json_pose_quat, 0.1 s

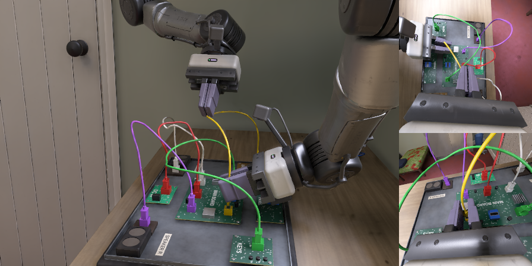R -30 -77 79, -57 73 -39, 79 62 0, 13. L 15 27 195, -57 -34 -75, -51 86 0, 1. Base. Camera -476 -478 344, 66 70 -27, 73 -68 1
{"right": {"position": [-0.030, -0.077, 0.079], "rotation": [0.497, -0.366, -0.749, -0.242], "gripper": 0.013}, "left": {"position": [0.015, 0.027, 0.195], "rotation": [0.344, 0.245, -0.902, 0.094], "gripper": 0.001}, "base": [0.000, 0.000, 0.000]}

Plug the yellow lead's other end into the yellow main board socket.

{"right": {"position": [-0.030, -0.077, 0.076], "gripper": 0.000}, "left": {"gripper": 0.000}}
